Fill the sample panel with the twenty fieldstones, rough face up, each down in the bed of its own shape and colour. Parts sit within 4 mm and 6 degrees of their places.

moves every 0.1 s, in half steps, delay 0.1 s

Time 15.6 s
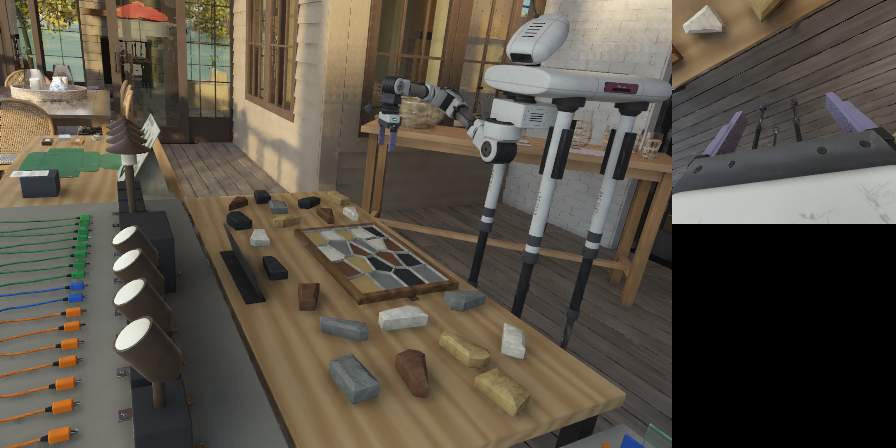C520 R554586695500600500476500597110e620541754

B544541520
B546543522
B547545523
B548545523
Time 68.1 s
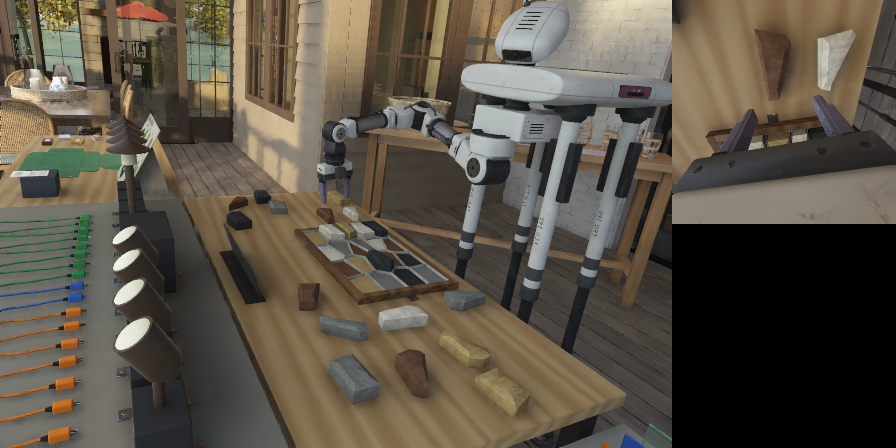C520 R511622640508600504584491553079e587551680

R507500632498494506500
R507500632498494506500e556518525
R507504632498494506500e547516518
R508510628497494505500e537522516
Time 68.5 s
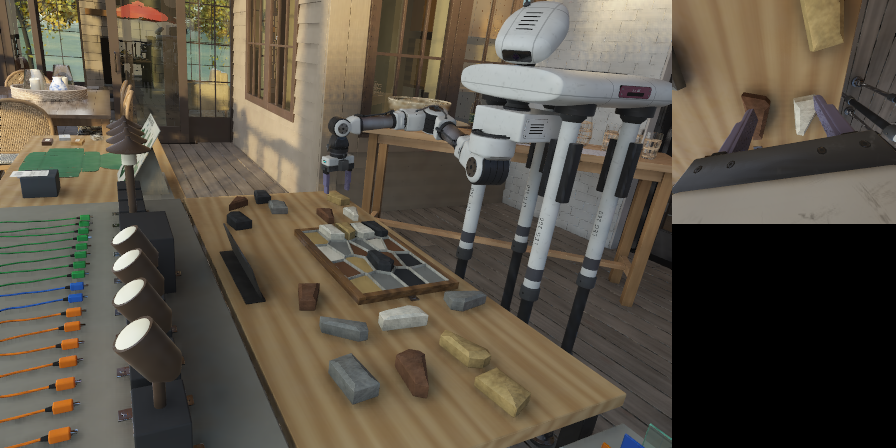C520 R512622664504600502582495557079e597554685

R508516622499494504500e530522512
R507516607499494504500e520520509
R506514574
R502508542499498502500
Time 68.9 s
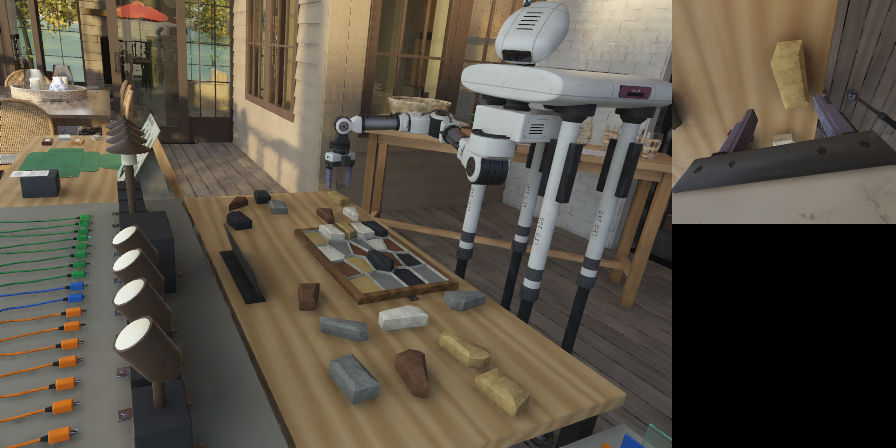C520 R513625688501600500580499560079e603558687

R500504515
R499500504
hold
hold
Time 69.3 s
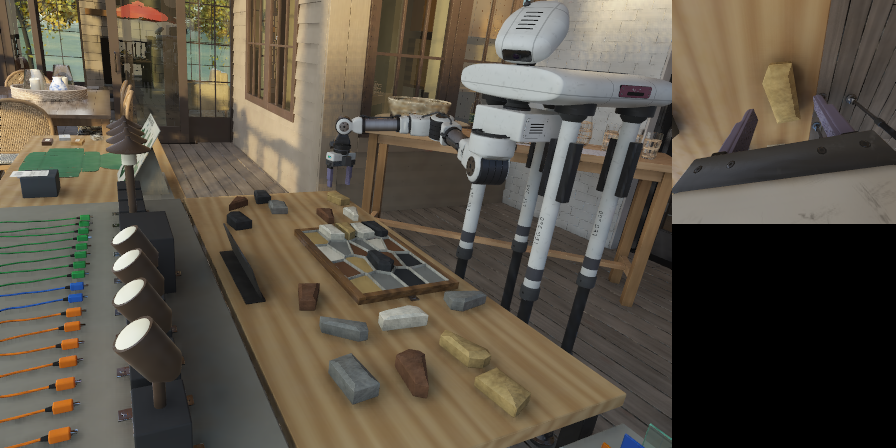C520 R514626694500600500579500561079e604560688

R501520496500500500484
R502540494500498500500
R501550496
R499544498500498500500
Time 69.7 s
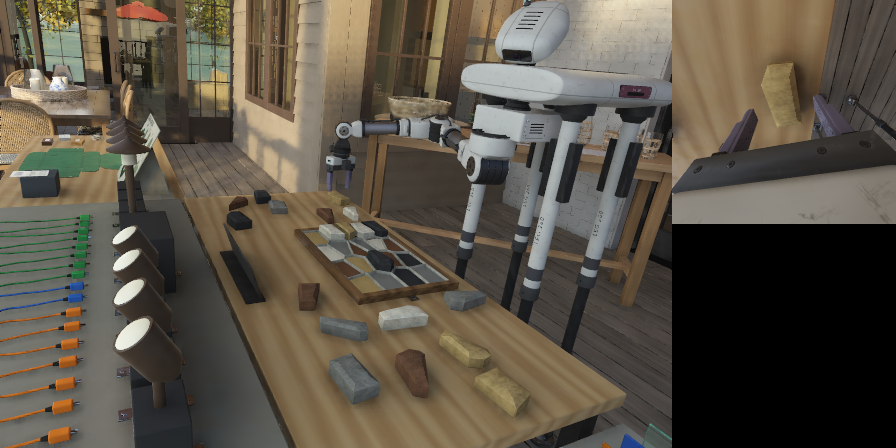C520 R514632693500600500579500562079e604564688

R499534498e494512500
R500522500
R500510500
hold
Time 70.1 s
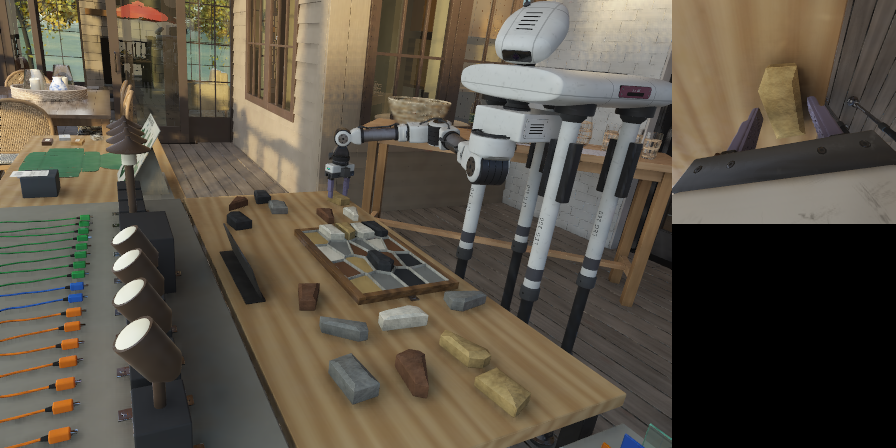C520 R514637693500600500578500562063e603565688

hold
R500500500500500500474
hold
hold
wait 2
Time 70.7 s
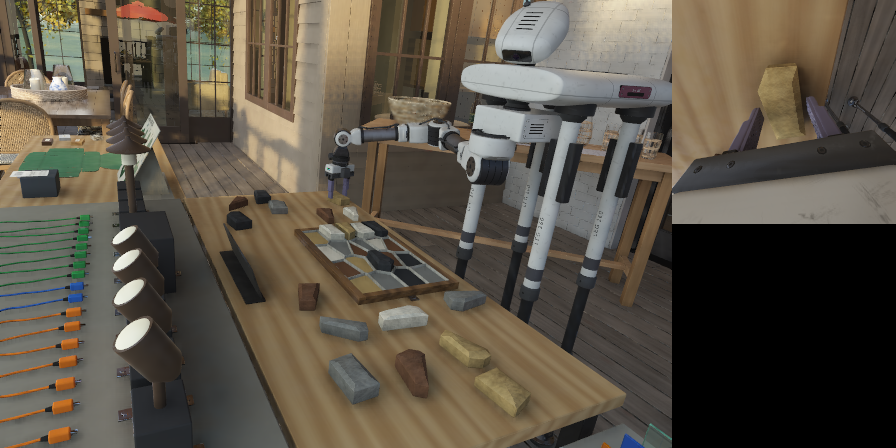C520 R514637693500600500578500562054e603566688

hold
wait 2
R500484500
R500464500
R501430498
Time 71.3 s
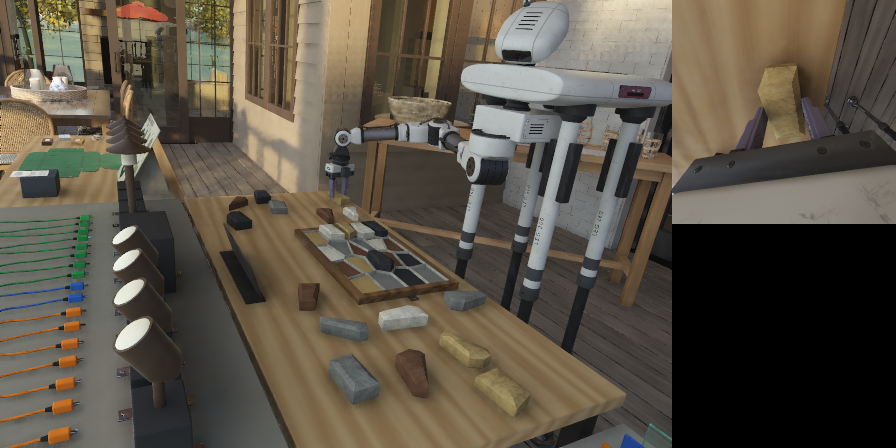C520 R514634693500600499578500562049e603564688

R500410494500496500500e504452493
R496418476500482500500
R491446454501464498500
R486474426501442498500
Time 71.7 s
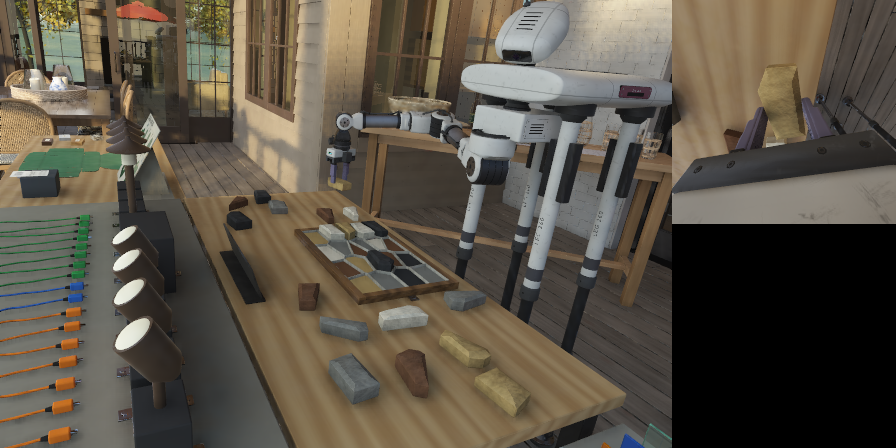C520 R513620690500600500573500568049e604558687

R483490405501426498500e473496493
R482498394501416496500e468494490
R483498392501414496500e460496488
R483500392499416496500e456502487
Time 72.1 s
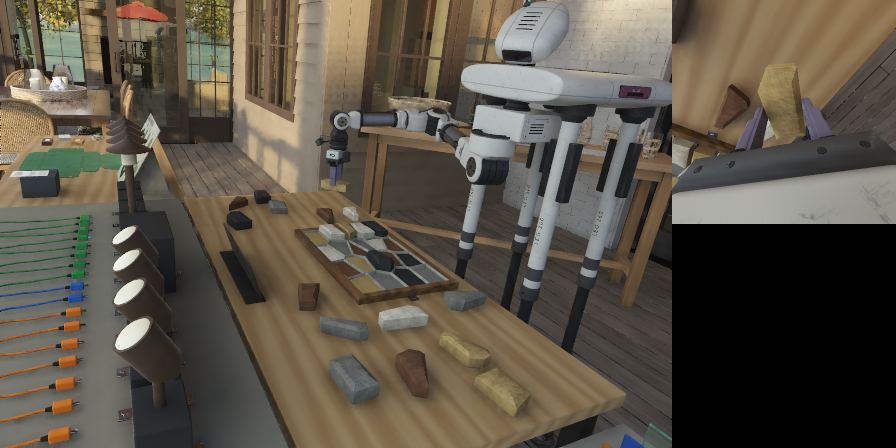C520 R509618668502600501520498598049e597556685

R483498392499416498500e452508486
R481498392497414497500e447510482
R481498392497414495500e442506477
R481500392497416495500e435506471
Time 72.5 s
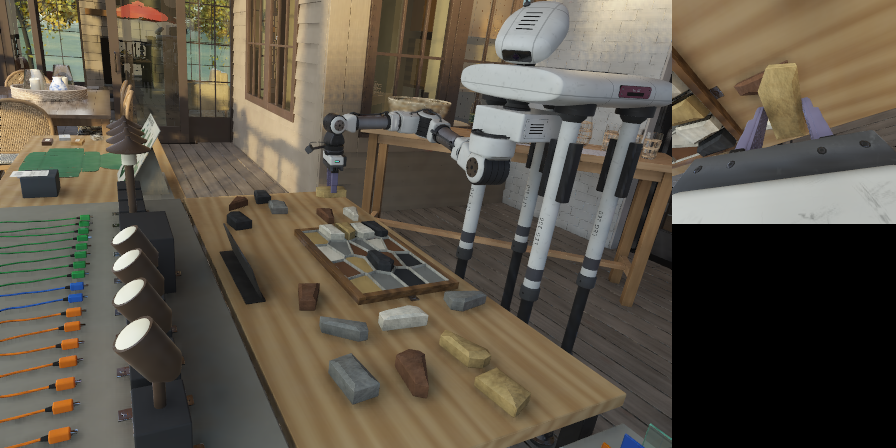C520 R506618646504600501460500592049e586558681

R483498392499416496500e436510469
R483498392497414497500e435508464
R483498390495414497500e434510460
R481498392495416495500e432508453
